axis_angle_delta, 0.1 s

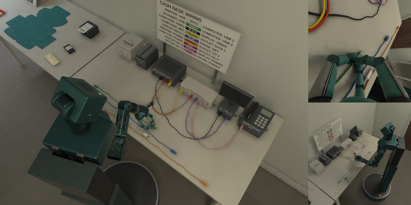R 373 -132 18, -27 -69 -67, -93 1 36, 6, tips 0 -15 151, -3 -2 141, -13 8 151. Base. Camera -212 -349 1292, 50 17 -85, 28 -96 -3

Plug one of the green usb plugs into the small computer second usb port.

position: -0.1 0.0 -0.4; rotation: 0.63 0.77 -0.15 0.5; gripper: 0.0; thumb: 0.0 1.3 -0.7; index: -0.1 -0.1 0.1; middle: 1.9 -1.1 -1.2
base: 0.0 0.0 0.0
